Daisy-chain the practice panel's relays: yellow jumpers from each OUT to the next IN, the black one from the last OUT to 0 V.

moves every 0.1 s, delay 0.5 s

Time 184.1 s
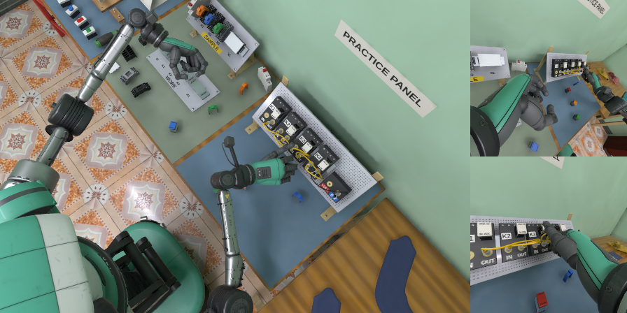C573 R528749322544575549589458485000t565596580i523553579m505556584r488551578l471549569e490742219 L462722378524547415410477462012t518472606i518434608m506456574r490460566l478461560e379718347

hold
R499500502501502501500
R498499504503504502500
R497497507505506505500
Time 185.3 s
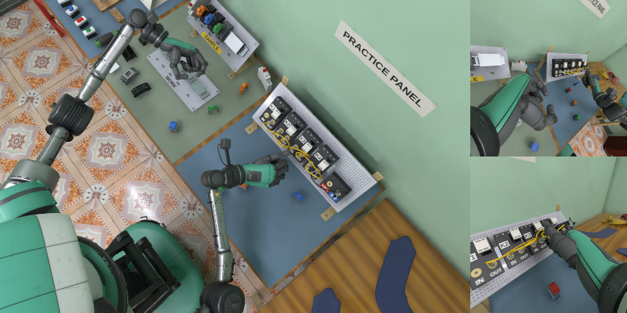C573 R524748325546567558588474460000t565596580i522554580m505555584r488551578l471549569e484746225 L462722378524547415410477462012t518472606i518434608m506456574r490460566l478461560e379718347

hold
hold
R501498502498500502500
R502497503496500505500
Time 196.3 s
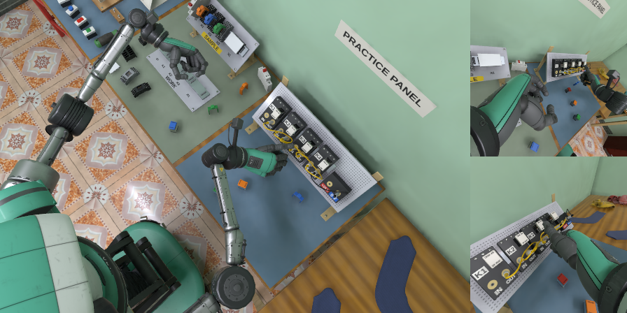C573 R524745332538577551586491449000t565596580i522554580m505555584r488551579l471549569e491715236 L462722378524547415410477462012t518472606i518434608m506456574r490460566l478461560e379718347

R507508505
R504507504
R505509504
R507511505m500501501
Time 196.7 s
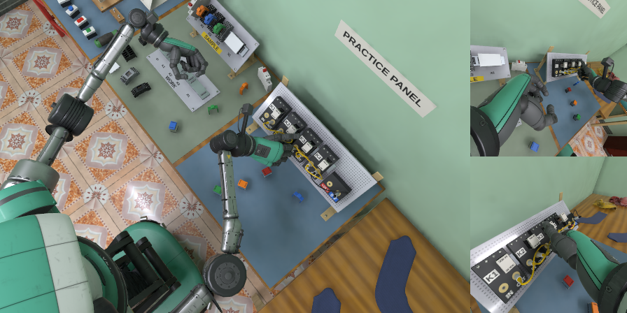C573 R528745338534580549587493450000t565596580i522554580m505555584r488551579l471549569e486713242 L462722378524547415410477462012t518472606i518434608m506456574r490460566l478461560e379718347

R507513505m500501502
R509515505m500501503
R510516506e499500502
R510518507m500501504e499499502
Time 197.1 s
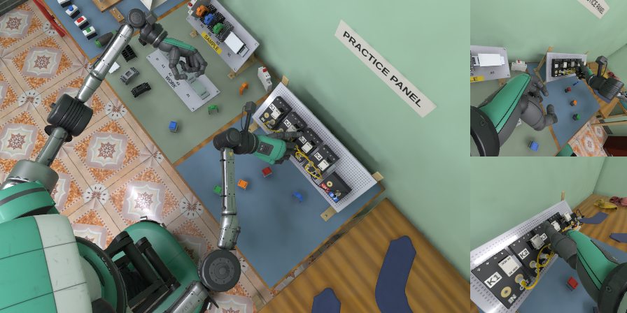C573 R529747339536580548586492450000t565596580i522554580m505554582r488551579l471549569e484714244 L462721378524547415410478462012t518472606i518434608m506456574r490460566l478461560e379718347

R510519507e500500501
R511520507m500501505e500502499
Re501504498
Rm499501506
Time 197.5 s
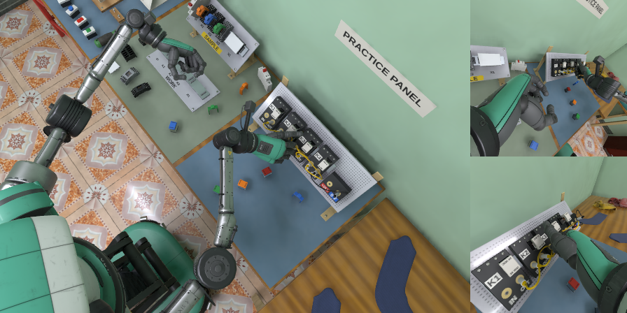C573 R530747339538580547585490449000t565596580i522554580m505555581r488551579l471549569e482713246 L461721377524547415410478462012t518472606i518434608m506456574r490460566l478461560e379718347

R510518505
hold
hold
R511518503m499501505
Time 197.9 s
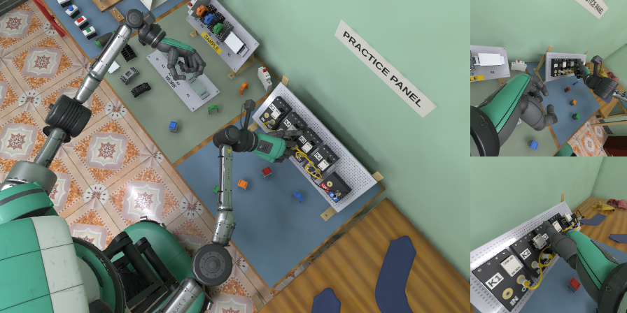C573 R530747340538580546585489448000t565596580i522554580m506555582r488551579l471549569e481711247 L461721378524547415410478462012t518472606i518434608m506456574r490460566l478461560e379718347

R512518503
R512517504m499501506
R511517505
R509518505
R508519505
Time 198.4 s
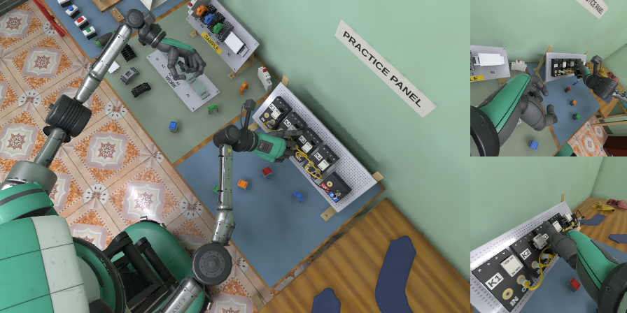C573 R530748340538580546585489448000t565596580i522554580m506555583r488551579l471549569e481711247 L461721378524547415410478462012t518472606i518434608m506456574r490460566l478461560e379718347

R508519503m500502504
R509519502
R511517504m500502503
hold
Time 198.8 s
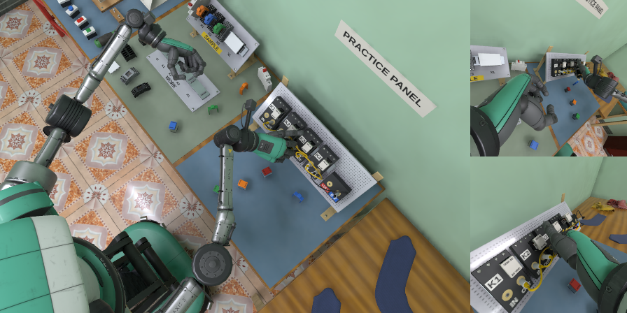C573 R530747340538580546585489448000t565596580i522554580m506554584r488551579l471549569e481711247 L461721378524547415410478462012t518472606i518434608m506456574r490460566l478461560e379718347

R512514508i500501501
R511515507i500501501
Ri500501501
hold
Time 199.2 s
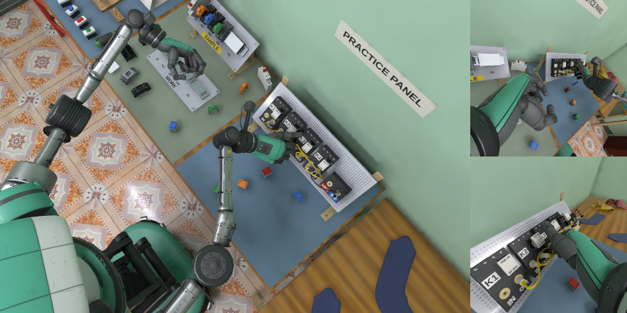C573 R530749339539580546584490447000t565596580i522554579m504555585r488551579l471549569e482712246 L461721377524547415410478462012t518472606i518434608m506456574r490460566l478461560e379718347

Ri500500501
R512515506
R513514506
R513513507
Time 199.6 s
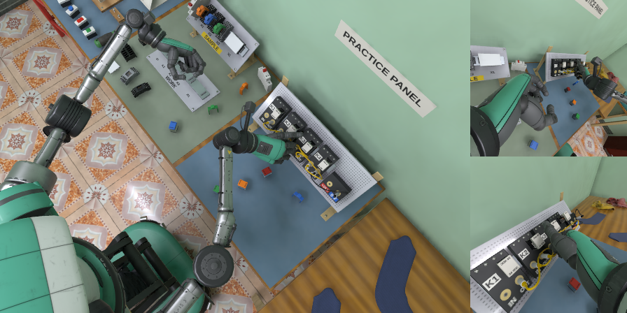C573 R530748339539579547584490447000t565596580i522555580m505555583r488551579l471549569e482712246 L461721377524547415410478462012t518472606i518434608m506456574r490460566l478461560e379718347

R512513509
R510514509
R509516508i500500499
R510516506
R511517505
R511516506
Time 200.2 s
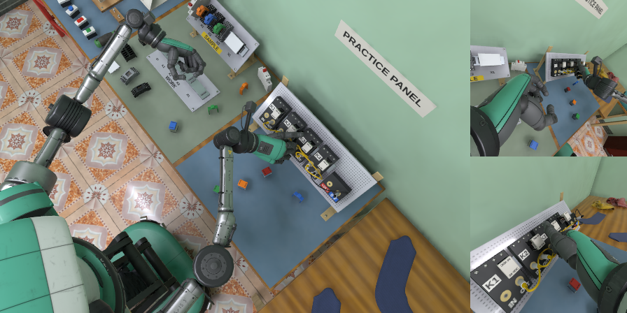C573 R530748339539579547584490447000t565596580i522555581m505554583r488551579l471549569e481712247 L461721377524547415410478462012t518472606i518434608m506456574r490460566l478461560e379718347

R511515507
hold
hold
R509511505
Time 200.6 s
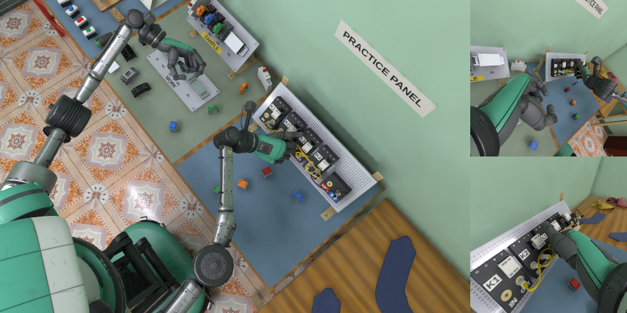C573 R530748339539579547584490447000t565596580i522555580m505554583r488551579l471549569e482712247 L461721377524547415410478462012t518472606i518434608m506456574r490460566l478461560e379718347

R506508504
R502503501
R498498498
R494494492502497501500
R489493486504498498500e519499479
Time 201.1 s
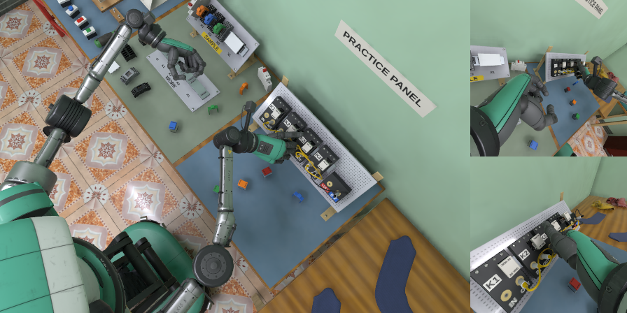C573 R530748339539579547584490447000t565596580i522555580m505555583r488551579l471549569e482712246 L461721377524547415410478462012t518472606i518434608m506456574r490460566l478461560e379718347

R486498480506499493500m500500499
R486504478508500490500m500499497
R489507481509500491500m500499497
R492506486507500493500m500499498
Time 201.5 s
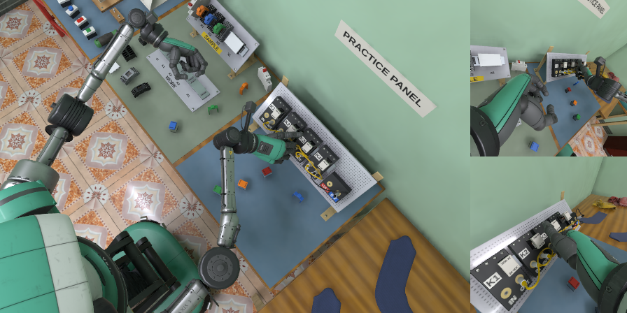C573 R529747339536580548586492449000t565596580i522555580m505555587r488551579l471549569e486712242 L463722379524547415410477462012t518472606i518434608m506456574r490460566l478461560e379718347

R495503493504500496500
R498501498
hold
hold
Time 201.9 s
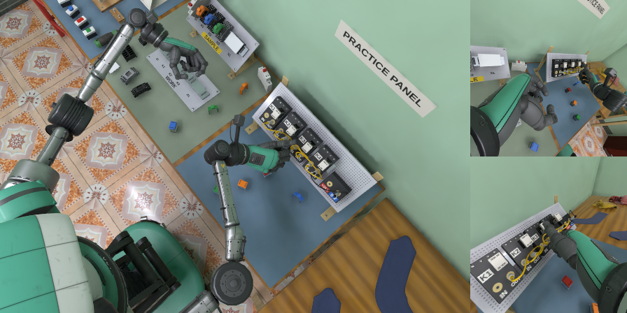C573 R524747331544570556585488449000t565596580i522555580m505556585r488551579l471549569e493715232 L462722378524547415410477462012t518472606i518434608m506456574r490460566l478461560e379718347

R498501501498499499500
R496502502497497497500
R494503504494494495500
R492504505492492494500
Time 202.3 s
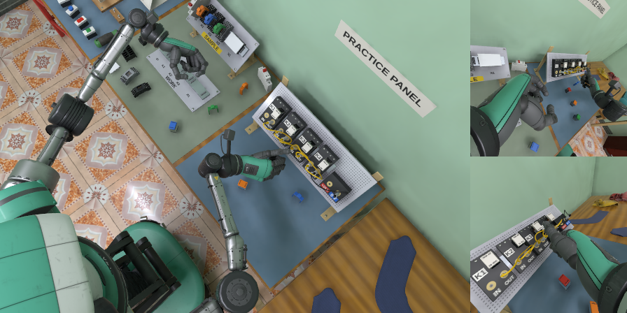C573 R522747328547565560584486448000t565596580i522555580m505555584r488551579l471549569e495716230 L462722378524547415410477462012t518472606i518434608m506456574r490460566l478461560e379718347

R491504506491491493500e500494502
R491505507491490492500
R490505507491490492500
R490504506491491493500
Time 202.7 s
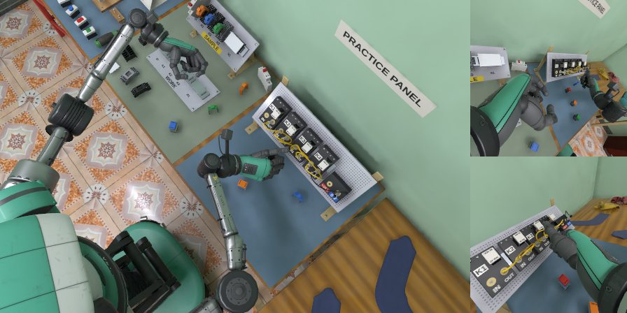C573 R521748329547566558586480453000t565596580i522555580m505555584r488551579l471549569e494716231 L462722378524547415410477462012t518472606i518434608m506456574r490460566l478461560e379718347

R493503504493493495500
R496502503496496497500
R498501501
hold
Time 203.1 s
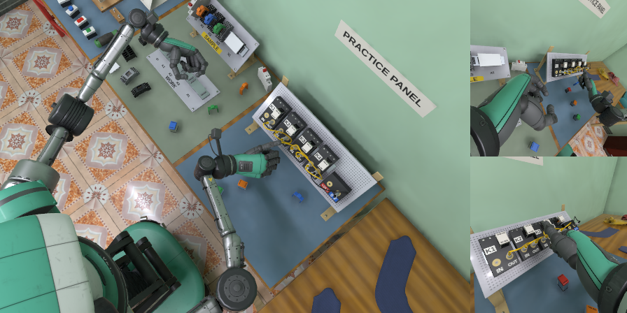C573 R517750332547568556588465469000t565596580i522555580m505555584r488551579l471549569e494714232 L462722378524547415410477462012t518472606i518434608m506456574r490460566l478461560e379718347

R500500499500499500500
hold
R500499500500500500500
hold
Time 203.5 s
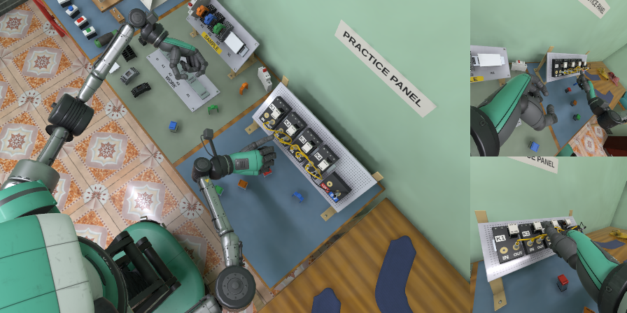C573 R515751333547570554588458478000t565596580i522555580m505555584r488551579l471549569e494714233 L462722378524547415410477462012t518472606i518434608m506456574r490460566l478461560e379718347

hold
R501499500498500500500
R503497500495499501500
R505495500491497502500
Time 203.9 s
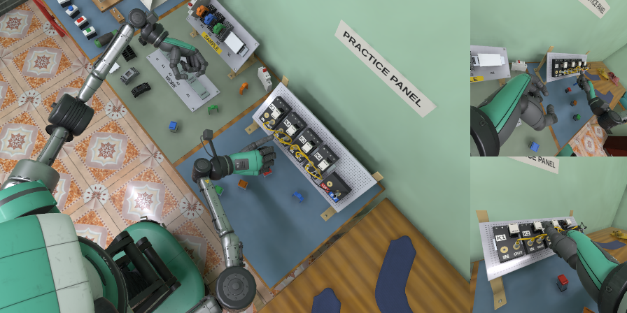C573 R515751333546570555588458479000t565596580i522555580m505555584r488551579l471549569e494714232 L462722378524547415410477462012t518472606i518434608m506456574r490460566l478461560e379718347

R506493501487496503500
R506492503486497503500e498486504
R506493506488497503500e496487507
R504495511491498502500
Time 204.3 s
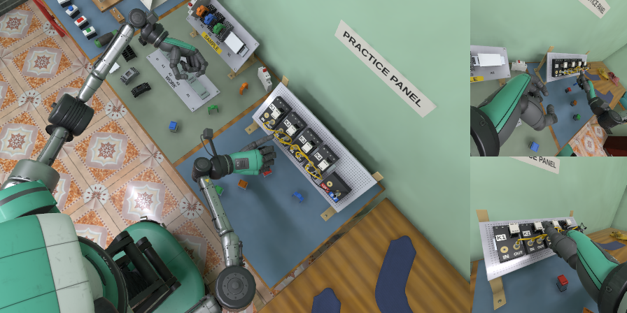C573 R515751333546572552589458481000t565596580i522555580m505555584r488551579l471549569e494713232 L462722378524547415410477462012t518472606i518434608m506456574r490460566l478461560e379718347

R503497516495499501500
R503500517
R504504513
R505506509
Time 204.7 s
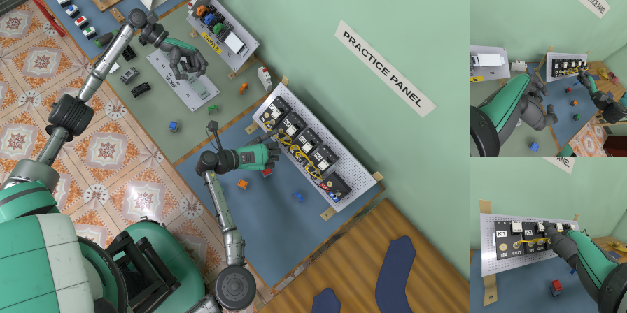C573 R518749334540583540591459493000t565596580i522555580m505555584r488551579l471549569e493708234 L462722378524547415410477462012t518472606i518434608m506456574r490460566l478461560e379718347

R506507506
R506509505m500500499
R506510505i500500501
R505511505
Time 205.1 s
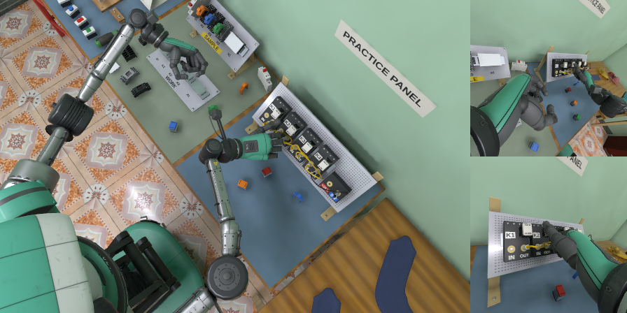C573 R519749341539585536592460496000t565596580i522555580m505555584r488551579l471549569e489708240 L462722379524547415410477462012t518472606i518434608m506456574r490460566l478461560e379718347

R505513505
R506515505m500500502
R508517505i500499501
R509518506m500500503
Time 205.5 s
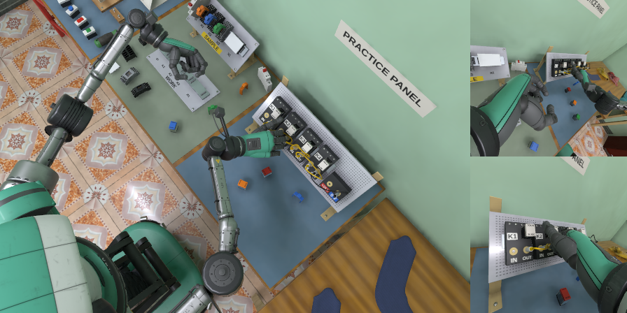C573 R521750342540584537591459495000t565596580i522555579m505555583r488551579l471549569e487709241 L462722378524547415410478462012t518472606i518434608m506456574r490460566l478461560e379718347

R509520507i500499501
R509521507m500500504
Rm500500505
R510521506
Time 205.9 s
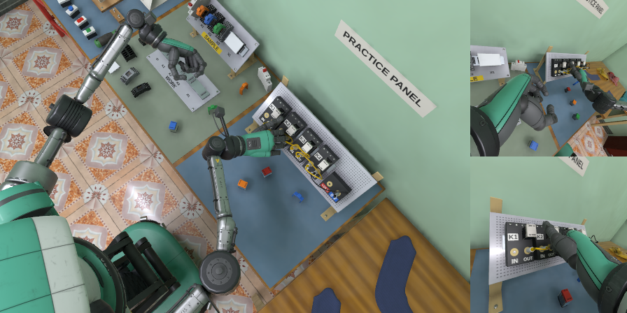C573 R522750343541583537590457495000t565596580i522555580m505555581r488551579l471549569e486710242 L461721377524547415410478462012t518472606i518434608m506456574r490460566l478461560e379718347

Rm500500506
hold
Rm500501506
hold
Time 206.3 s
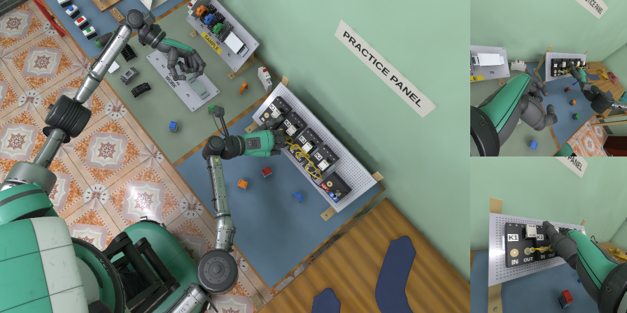C573 R522750343543582537590456494000t565596580i523555580m505555581r488551579l471549569e485711243 L461721377524547415410478462012t518472606i518434608m506456574r490460566l478461560e379718347

hold
R509522505m499501506
R509521505
hold
